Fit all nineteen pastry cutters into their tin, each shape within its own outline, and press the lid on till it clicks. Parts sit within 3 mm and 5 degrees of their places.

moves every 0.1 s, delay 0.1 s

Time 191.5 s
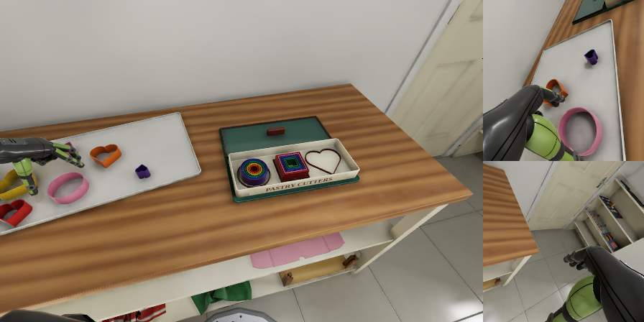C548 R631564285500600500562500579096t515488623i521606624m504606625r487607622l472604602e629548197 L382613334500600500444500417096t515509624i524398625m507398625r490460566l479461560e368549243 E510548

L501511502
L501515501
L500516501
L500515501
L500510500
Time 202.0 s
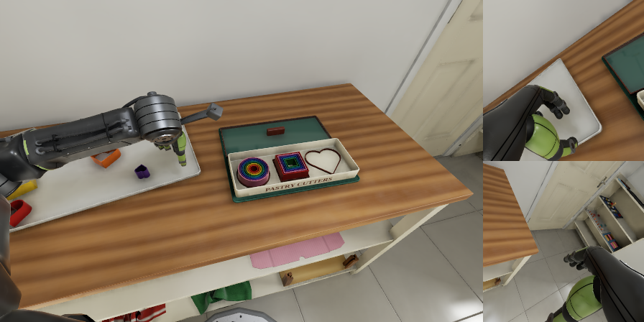C548 R631564285500600500562500579096t515488623i521606624m504606625r487607622l472604602e629548197 L456608349501600500542500409039t515481624i524427625m506427625r490460566l479461560e394570299 E510548

L455499500500474500500
L458500500500476500500
L464500501500479501500
L473501500499484501500
L483504500499490500500
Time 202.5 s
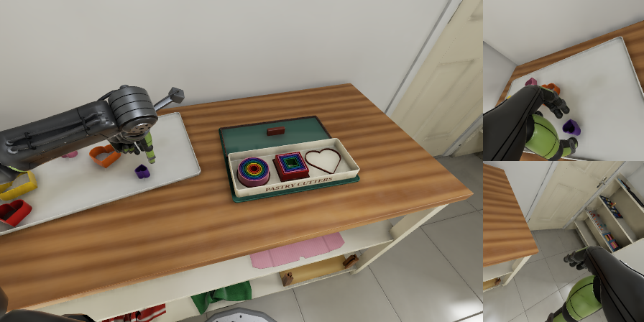C548 R631564285500600500562500579096t515488623i521606624m504606625r487607622l472604602e629548197 L433608349500600500579500438040t515481624i524426625m506426625r490460566l479461560e388568293 E510548

L491507500500495500500
L497509500
L499509500
L500507500
L500504500
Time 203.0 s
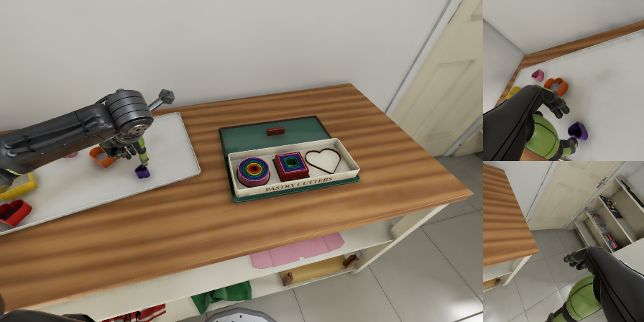C548 R631564285500600500562500579096t515488623i521606624m504606625r487607622l472604602e629548197 L428612349500600500584500446040t515481624i524426625m506426625r490460566l479461560e386569292 E510548

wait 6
L500500500
hold
hold
hold
L500502498
L499505497
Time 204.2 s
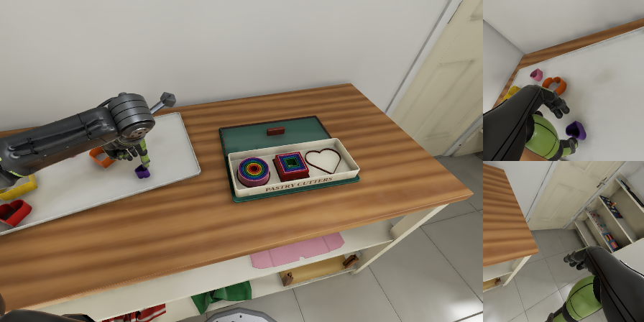C548 R631564285500600500562500579096t515488623i521606624m504606625r487607622l472604602e629548197 L429613349500600500584500446040t515481624i524426625m506426625r490460566l479461560e387570292 E510548

L499511497
L499515498
L499515499
L500514500
L500510500
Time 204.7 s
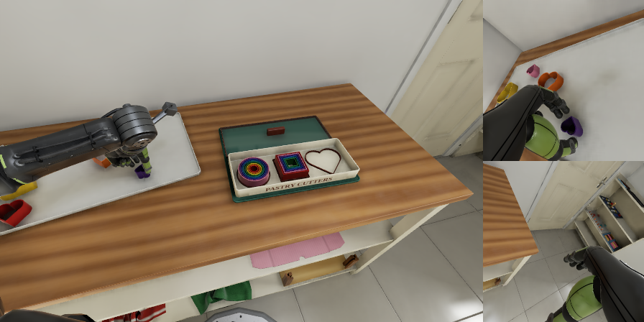C548 R631564285500600500562500579096t515488623i521606624m504606625r487607622l472604602e629548197 L428619348500600500584500446040t515481624i524426625m506426625r490460566l479461560e386572290 E510548

L499505500
L499502500
hold
hold
Lt500494500i500506500m500506500
Lt500497500i500501500m500501500
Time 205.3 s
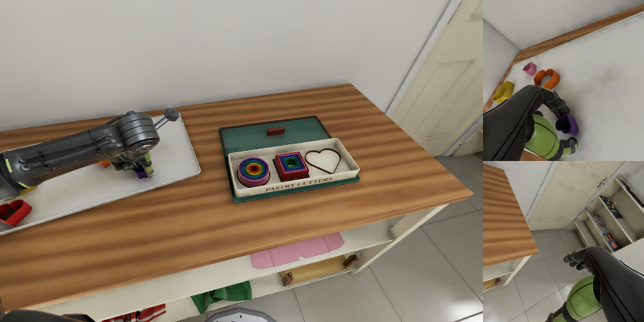C548 R631564285500600500562500579096t515488623i521606624m504606625r487607622l472604602e629548197 L428622348500600500584500446040t515481624i524426625m506426625r490460566l479461560e387573290 E510548

Lt500493499i500503499m500503499r500500499l500500499
Lt500496500i500505500m500505500r499500500l499500500
Lt500496500i500504500m500504500r499500500
Lt500500501i500504500m500504500
Lt500497500i500501500m500501500l501500500
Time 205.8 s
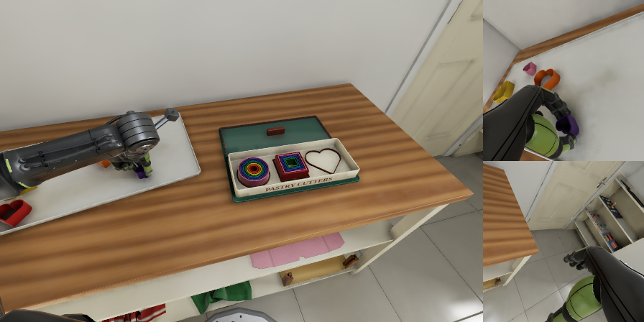C548 R631564285500600500562500579096t515488623i521606624m504606625r487607622l472604602e629548197 L428622348500600500584500446028t515475625i524432625m506432625r489460566l478461560e387573290 E510548

Lt501492498i500502499m500502499r501500498l501500498
Lt501486496i499504499m500504498r501500497
Li499505498l501500497
L499499499i499508498m499507498r500500497
L499494499r500500497l501499497
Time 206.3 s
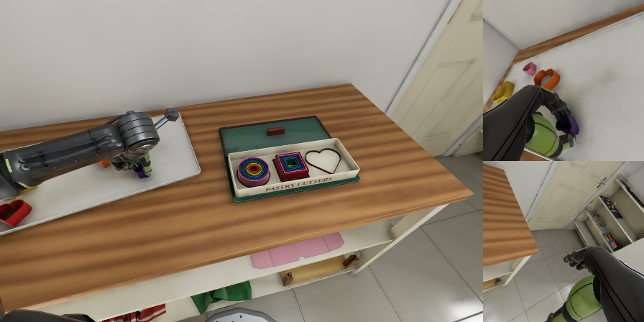C548 R631564285500600500562500579096t515488623i521606624m504606625r487607622l472604602e629548197 L428622348500600500584500446025t515472624i524431625m507432625r490460563l479461557e387573290 E510548

L500488500r500500497e500494502
L500478500t501488497i499507499m500505499r500500497l500500498e500490503
L499469500r500500497l500500498e498488502
L500465500e499488503
L500466500t500490498i500506499r499499498l500499498e500486504
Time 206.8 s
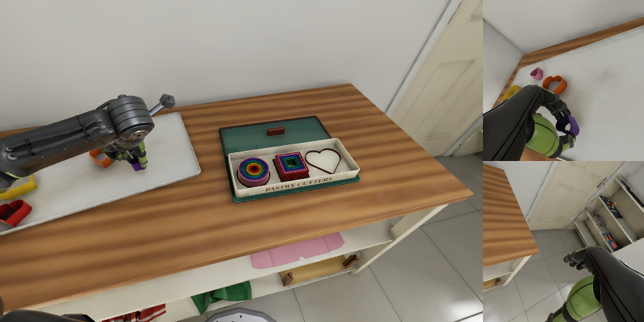C548 R631564285500600500562500579096t515488623i521606624m504606625r487607622l472604602e629548197 L428611348500600500584500446025t515473624i523432625m506433625r491460558l479460553e386569291 E510548

L500474500t500492498i500505499m500503499e501486504
L499484500e500489502
L499493500r500498499l500499499
L499498500
hold
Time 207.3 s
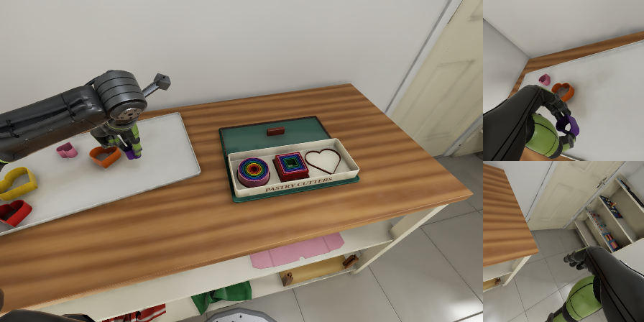C548 R631564285500600500562500579096t515488623i521606624m504606625r487607622l472604602e629548197 L428602348500600500584500446026t515473624i524432626m506433625r490458556l478459551e386564292 E510548

hold
B500499499
B503495489
B508486472
B512477455
B514472446
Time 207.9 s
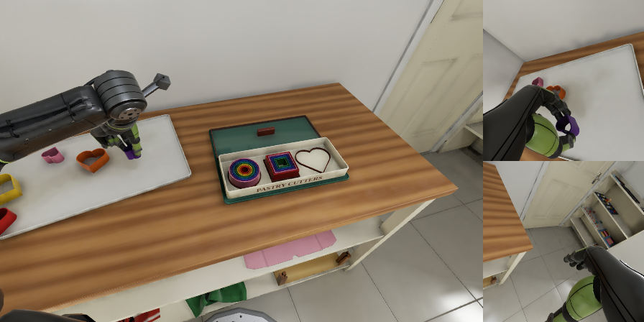C548 R632563285501600500562499579096t515488623i521606624m504606625r487607622l472604602e630548199 L429602348501600500584499446026t515473624i524432626m506433625r490458556l478458551e385564290 E510548

B514473446
B512478456
B507486473
B503494487
B505494484
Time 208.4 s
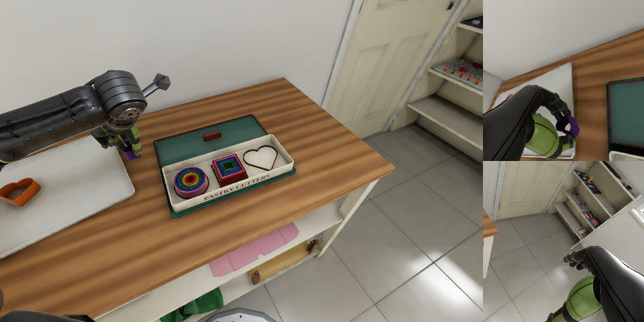C549 R630564285499600500561500579096t515488623i521606624m504606625r487607622l472604602e627548197 L428602348500600500584500446026t515473624i524432626m506433625r490458556l478458551e384564291 E510548

B512487468
B517479452
B520476446
B519477449
B515482460
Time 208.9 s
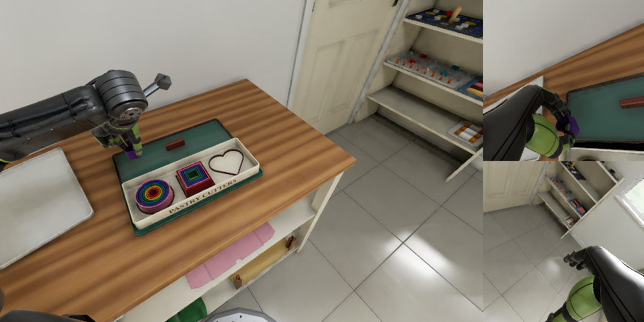C549 R632564285500600500562500579096t515488623i521606624m504606625r487607622l472604602e628548198 L429602348500600500584500446026t515473624i524432626m506433625r490458556l478458551e383564289 E510548

B508490479
hold
hold
hold
Lt502491499r500499499
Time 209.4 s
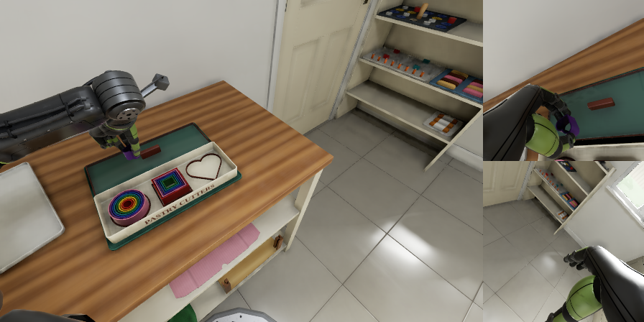C548 R631563285500600501561499579096t515488623i521606624m504606625r487607622l472604602e630548197 L428602348500600500584500446026t515473624i524432626m506433625r490458556l478458551e386564292 E510548

hold
hold
hold
hold
hold
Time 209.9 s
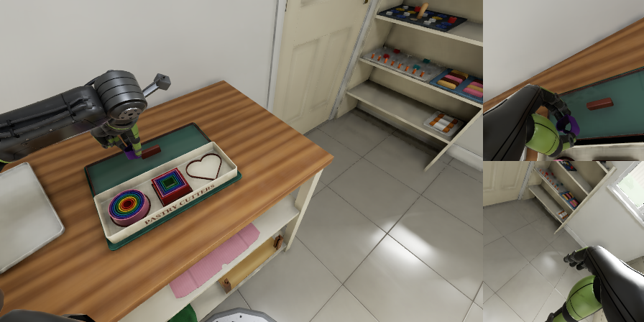C548 R631564285500600500562500579096t515488623i521606624m504606625r487607622l472604602e629548197 L428602348500600500584500446026t516473625i524432626m506433625r490457556l478458551e386564292 E510548

E509499
E532496
E565491
E598486
E622483
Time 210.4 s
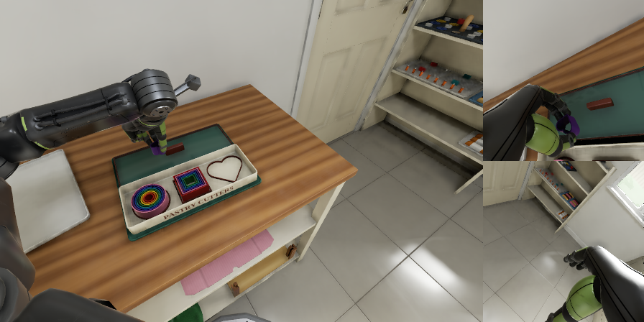C547 R641565253500600500578500563096t515488623i521606624m504606625r487607622l472604602e619549168 L458603361500600500570500428026t516473625i524432626m506433625r490457556l478458551e404564316 E523546

Lt500491498 E633482
E630482
E613484
E583489
E548494
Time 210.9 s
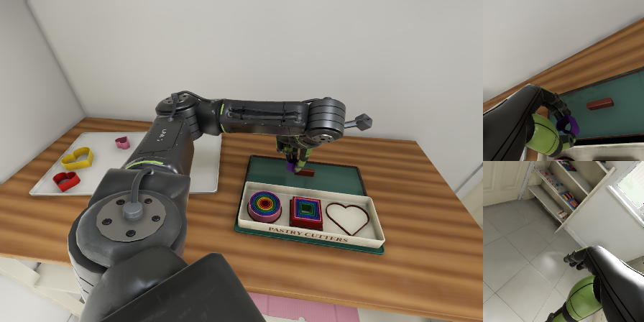C542 R630566167500600500600500506096t515488623i521606624m504606625r487607622l472604602e563551110 L542605360500600500516500401025t515473625i524432626m506433625r490457556l478458551e472566355 E558542

hold
hold
hold
hold
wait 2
L501501499500503500500
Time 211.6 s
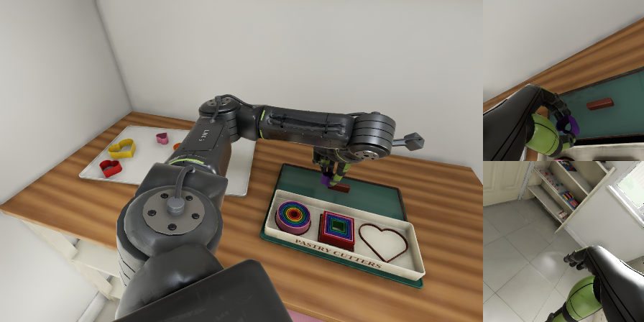C541 R622567152500600500600500495096t515488623i521606624m504606625r487607622l472604602e549551103 L557605354500600500504500400025t515473625i524432626m506433625r490457556l478458551e487567357 E565541

L502503497500507500500
L504505494500513500500
L506506492500518500500
L508505491500523500500
L509504489500527499500
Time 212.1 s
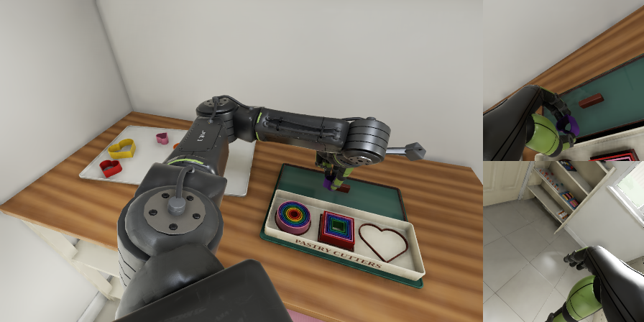C541 R622567152500600500600500495096t515488623i521606624m504606625r487607622l472604602e549551103 L559607352500600500486500401025t515473625i524432626m506433625r490457556l478458551e485567357 E565541

L509502488500527499500
L509500488500527500500
L509499489500528500500t501489497i499506498m500504498
L510500489500528499500t501488496m500505498
L509500489499527499500t501487496i499507498
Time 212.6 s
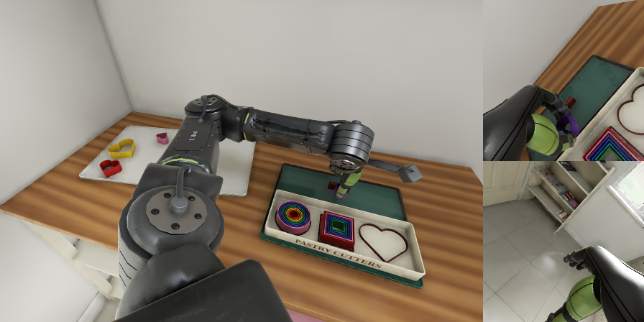C541 R622567152500600500600500495096t515488623i521606624m504606625r487607622l472604602e549551103 L565608346500600500438500421025t515473625i524432625m506433625r490457556l478458551e479566357 E565541

L509499488499527500500t500492498i499505499m500503499
L509499489500527500500t500491498i499506499m500504499e495496500
L510500489500527500500t500492498i499505499m500503499e496495501
L510500489500527500500t501490498i499506499m500504499
L509499489500527500500
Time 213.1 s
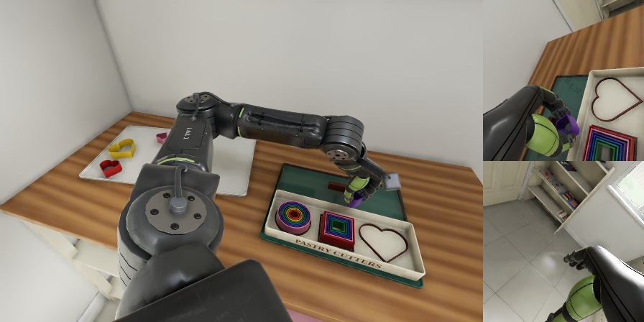C541 R622567152500600500600500495096t515488623i521606624m504606625r487607622l472604602e549551103 L570608339500600500407500463025t515473624i523432625m507433625r490457556l478458551e475565357 E565541

L509499489500527499500t501488497i499507498m500505498
L510499489500528499500
L510500489500528500500
L509500489500527500500
L509500489500527500500
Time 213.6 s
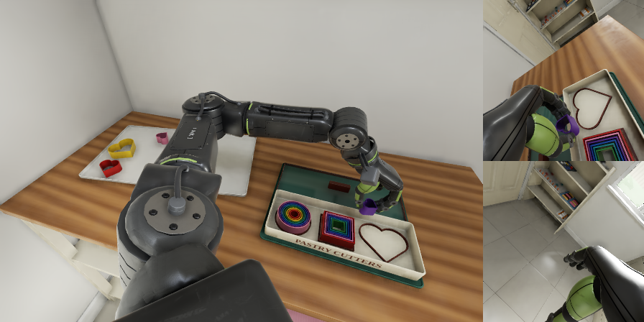C541 R622567152500600500600500495096t515488623i521606624m504606625r487607622l472604602e549551103 L576608332500600500402500520025t515473624i523433625m507433625r490457556l478458551e481566357 E565541

L509500489500528500500
L509499489500528500500
L510499490500527500500
L510500489500527500500
L509500489500527499500
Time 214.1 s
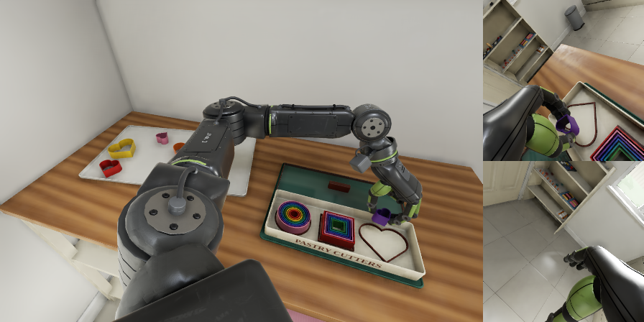C541 R622567152500600500600500495096t515488623i521606624m504606625r487607622l472604602e549551103 L581608326500600500422500563025t515473624i523433625m507433625r490457556l478458551e491568356 E565541

L508500491500524499500
L506500492500520500500t501490497i500506499m499504499e522499494
L504502495500514500500t501491498i500505499m499503499
L502506498500507500500
L500511499500503500500t501492498
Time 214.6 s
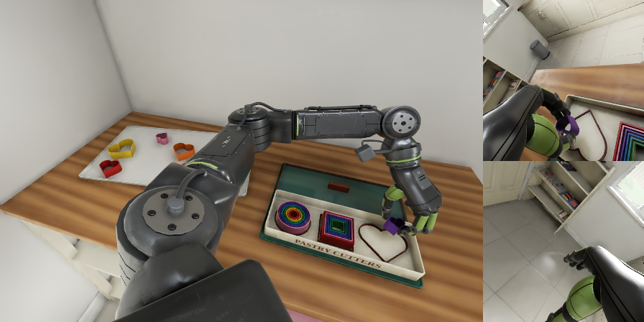C541 R622567152500600500600500495096t515488623i521606624m504606625r487607622l472604602e548551103 L586609321500600500454500589025t515473624i523432625m506433625r490457556l478458551e504570353 E565541

L499512500
L499509500
L499505500
L499503500
hold
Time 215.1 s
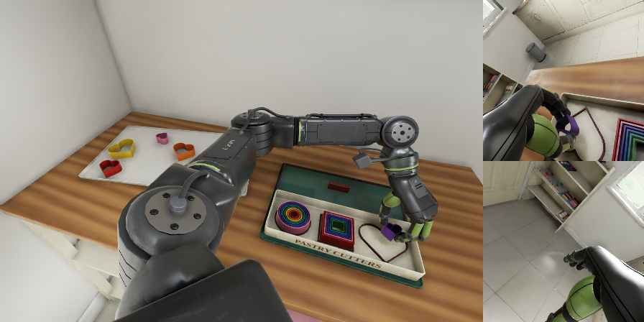C541 R622567152500600500600500495096t515488623i521606624m504606625r487607622l472604602e548551103 L586614321500600500456500590025t515473624i524432625m506433625r490457556l478458551e504573353 E565541

L499499501
hold
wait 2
L500499500500502501500
L500499499500504501500
L500499498499504501500
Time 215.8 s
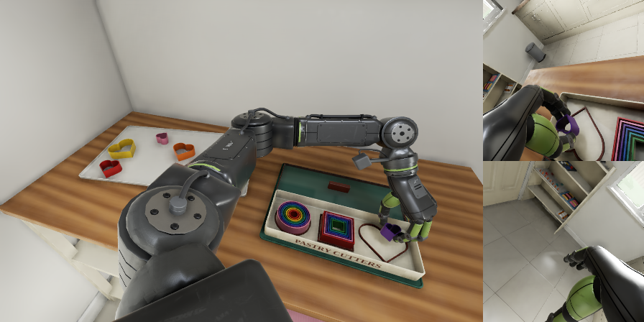C541 R622567152500600500600500495096t515488623i521606624m504606625r487607622l472604602e549551103 L586615321500600500457500590025t515473624i524432625m506433625r490457556l478458551e505573352 E565541

L501499499499504501500
hold
hold
hold
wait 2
L498499501
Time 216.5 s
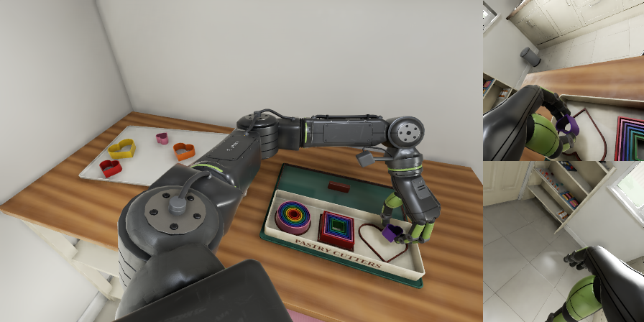C541 R622567152500600500600500495096t515488623i521606624m504606625r487607622l472604602e548551103 L586615320498600499462500592025t515473624i524432625m506433625r490457556l478458551e507573352 E565541

Lt500491498
hold
L499500500
hold
hold
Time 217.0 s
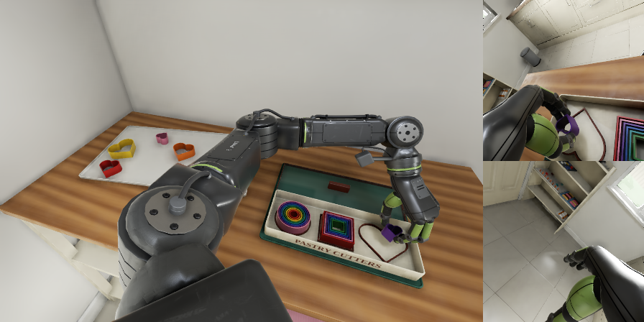C541 R622567152500600500600500495096t515488623i521606624m504606625r487607622l472604602e548551103 L586615321498600499462500592025t515473624i524432625m506433625r490457556l478458551e507573352 E565541

L499501500
L499504499499501500500
L499505499
L500504500
L500504501
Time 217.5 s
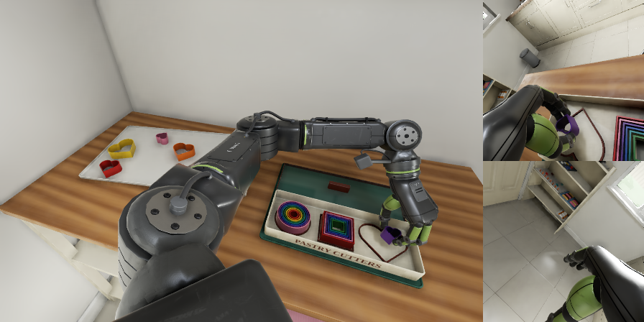C541 R622567152500600500600500495096t515488623i521606624m504606625r487607622l472604602e548551103 L586617320498600498463501593025t515473624i524432625m506433625r490457556l478458551e507574351 E565541

L499505501
L499505500
L499505500
L499505500
L499505501
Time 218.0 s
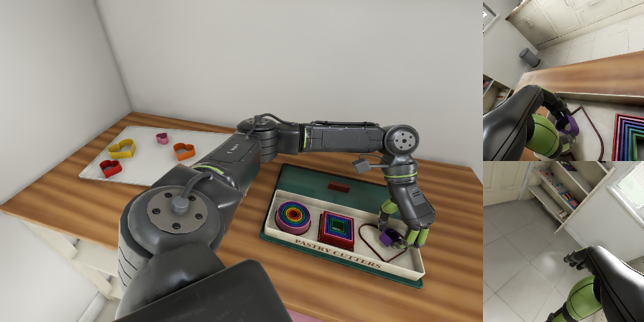C541 R622567152500600500600500495096t515488623i521606624m504606625r487607622l472604602e548551103 L586620320498600498463501593025t515473624i524432625m506433625r490457556l478458551e507575351 E565541

L499504501
L499504500
L499505500
L499505500
L499505500
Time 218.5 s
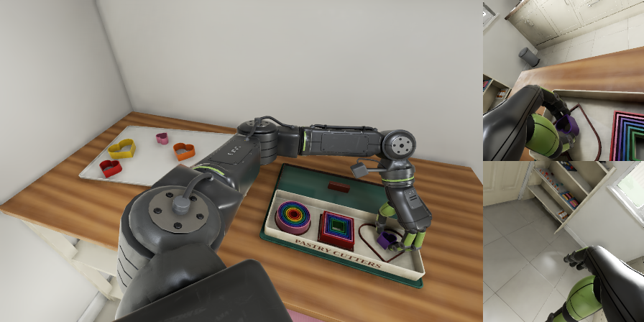C541 R622567152500600500600500495096t515488623i521606624m504606625r487607622l472604602e548551103 L586623320498600498463501593025t515473624i524432625m506433625r490457556l478458551e507576351 E565541

L499504501
L499502501
hold
hold
L499499500t500494499i500504499m500502500
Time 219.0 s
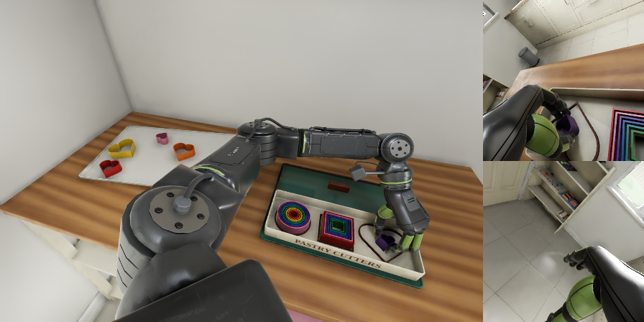C541 R622567152500600500600500495096t515488623i521606624m504606625r487607622l472604602e548551103 L586624320498600498463501593025t515473624i524432625m506433625r490457556l478458551e507577351 E565541

Lt500498500i500501500m500501500
Lt500501500i500499500m500499500
Lt500503500i500496500m500497500
Lt500504500i500495500m500495500
hold
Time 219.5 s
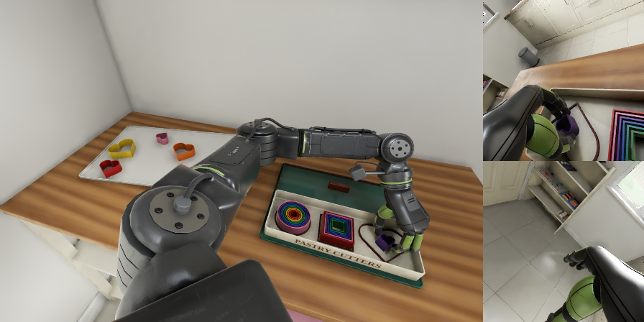C541 R622567152500600500600500495096t515488623i521606624m504606625r487607622l472604602e548551103 L586624320498600498463501593031t514476624i524430625m506431625r490457556l478458551e507577351 E565541

Lt500503500r500502504l500500503
Lm500499500l500501503
Lt501501500r500502507l501502506
L499494500501500499500t501501500l500501503
L499488500502500498500r500500504l500500503
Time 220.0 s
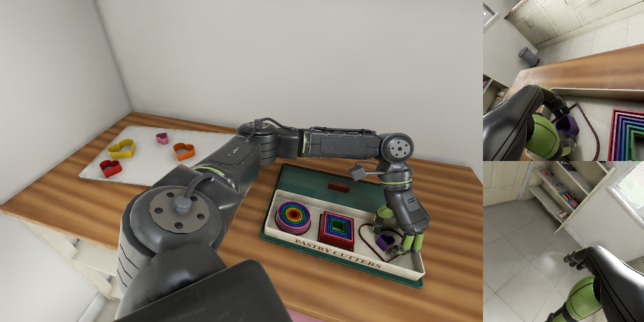C541 R622567152500600500600500495096t515488623i521606624m504606625r487607622l472604602e548551103 L586624320498600498463501593037t515479624i524427625m506427625r490460562l479460556e507577351 E565541

L499479500r500500502l500500502
L499473501t500506500i500494500m500494500r500500502
L498474501500499500500t500508500i500492500m500492500r500500502e499488503
L495480503500497500500l501500501e493488505
L486489509500493500500
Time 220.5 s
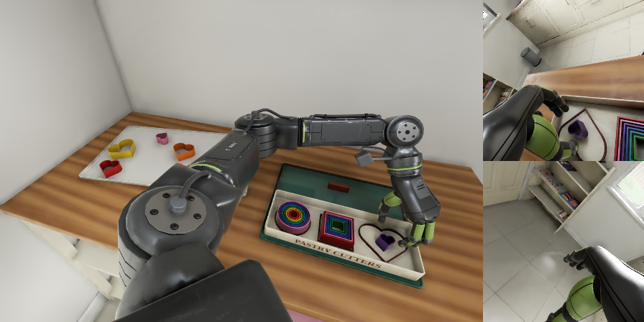C541 R622567152500600500600500495096t515488623i521606624m504606625r487607622l472604602e548551103 L586613321500600500462500592050t515485624i524421626m506421625r490460566l478460558e506573352 E565541

L476495516500488500500l500501501
L463498524500482500500
L454499530500477500500
L449500533500474500500
L448499534500473500500
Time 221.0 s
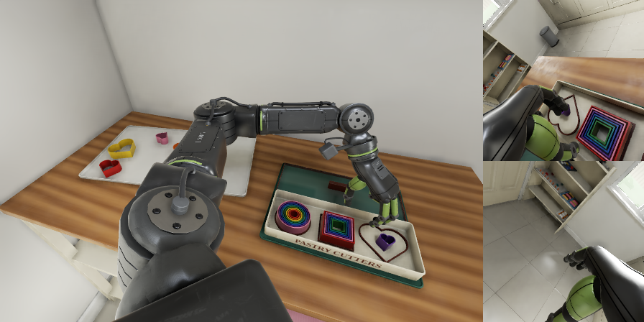C541 R622567152500600500600500495096t515488623i521606624m504606625r487607622l472604602e549551103 L568611332500600500434500575053t515487624i524419625m506419625r490460566l478461560e484569357 E565541

L448499534500473500500
L448499535500473500500
L449499535500473500500
L449499535500473500500
L449499535500473500500e453472471
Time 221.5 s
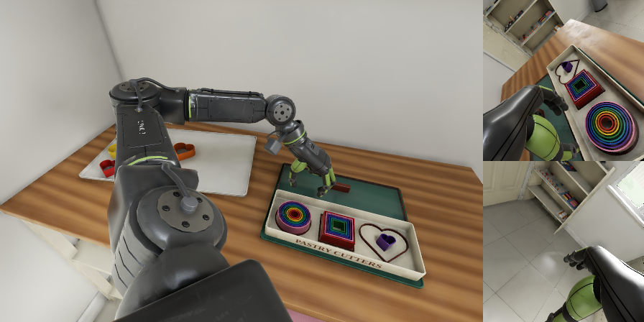C541 R622567152500600500600500495096t515488623i521606624m504606625r487607622l472604602e549551103 L537611353501600500404500527053t515487624i524419625m506419625r490460566l478461560e441552347 E565541

L449499535500473501500e459477470
L449500535500473501500
L449500535500473500500
L449500535500473500500
L450499535500473501500
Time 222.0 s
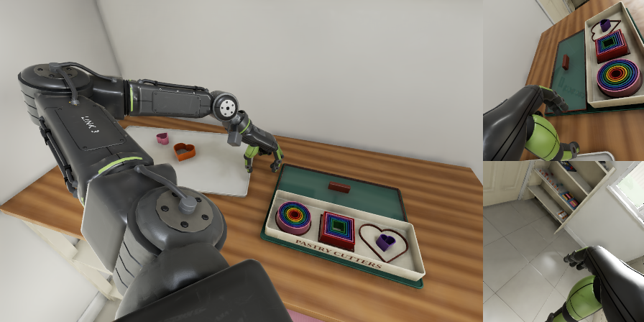C541 R622567152500600500600500495096t515488623i521606624m504606625r487607622l472604602e549551103 L511611370501600500402501480053t515487624i524419625m506419625r490460566l478461560e426542333 E565541

L450499535500473501500
L450500535500473501500
L450500535501474501500
L449499535501473501500
L449499535500473500500
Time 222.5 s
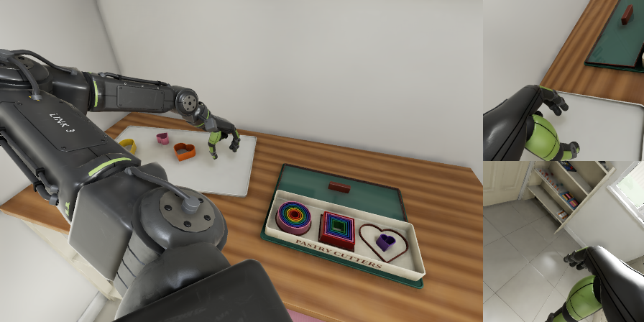C541 R622567152500600500600500495096t515488623i521606624m504606625r487607622l472604602e549551103 L482611389500600500425500434053t515487624i524419625m506419625r490460566l478461560e419534322 E565541

L450499535500473500500
L450499535501473501500
L450499535501473501500
L450499535500473501500
L450500535500473501500
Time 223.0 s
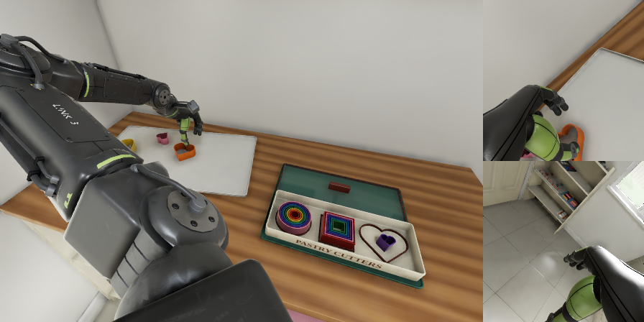C541 R622567152500600500600500495096t515488623i521606624m504606625r487607622l472604602e549551103 L453611408501600500468500405053t515487624i524419625m506419625r490460566l478461560e420529321 E565541

L450500535501473501500
L451499534501474501500
L457499530500477500500
L465501525500480500500
L477503517500486501500
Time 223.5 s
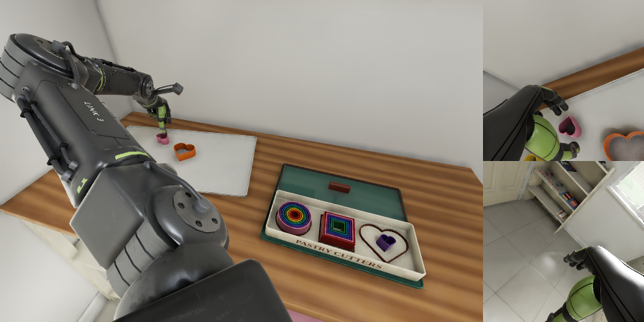C541 R622567152500600500600500495096t515488623i521606624m504606625r487607622l472604602e549551103 L426611425501600500516500401053t515487624i524419625m506419625r490460566l478461560e426532330 E565541

L488506510500492501500
L496508504
L500509501
L501508499
L502506499
